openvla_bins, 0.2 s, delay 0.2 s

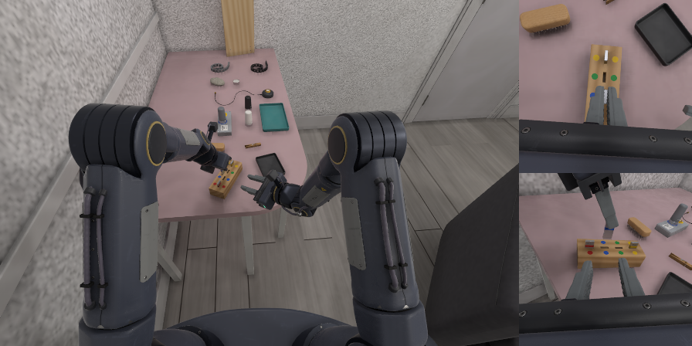R -37 33 803, -75 -19 64, 49 -80 33, 34. L -132 -26 845, 19 21 96, 93 28 -24, 4. Camera 736, 0 -65 -76

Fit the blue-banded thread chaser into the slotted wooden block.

128 128 128 128 128 128 79 128 129 128 128 128 128 0
